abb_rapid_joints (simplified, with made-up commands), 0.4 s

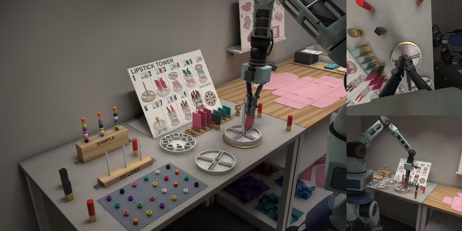R joints 21 49 -38 101 45 50 31, 374 -354 852, 4 9 -100, -92 40 0, 3. Torso joints 369. Base. Camera 148 854 1408, 38 -82 -43, -91 -41 -3
MoveAbsJ [20.6,48.9,-38.1,101.0,45.3,49.7,31.3], v10, fine, tool0;
g_MoveTo 2.8;
Set_torso [369.0];
Set_base [0.0,0.0,0.0];

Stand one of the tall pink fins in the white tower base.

MoveAbsJ [21.2,49.7,-37.5,100.9,45.8,49.0,30.7], v20, fine, tool0;
g_MoveTo 0.1;
